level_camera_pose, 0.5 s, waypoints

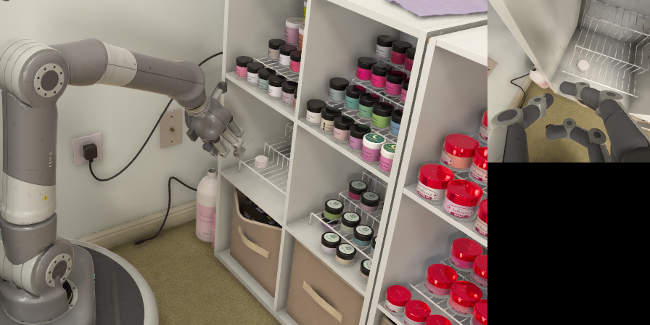R -5 799 1421, 36 83 43, 80 -4 -60, 56, tips 0 -40 176, 30 -6 165, 0 39 178, -30 -23 136. Camera 1247, 3 51 86, 100 -6 0
R499700605536583543580496440056t500500500i500500500m500500500r500500500

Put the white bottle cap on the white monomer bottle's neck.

R506705603532582547583500444056i500501501r500500501
